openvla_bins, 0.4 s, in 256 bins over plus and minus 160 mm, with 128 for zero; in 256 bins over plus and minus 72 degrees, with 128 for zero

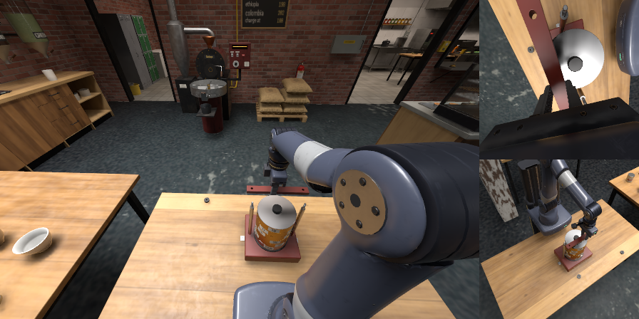R 128 111 612, -1 77 64, -4 64 -77, 27. Base. Camera 814, 0 -77 -64

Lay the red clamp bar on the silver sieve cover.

129 142 113 128 129 128 0 128 128 128
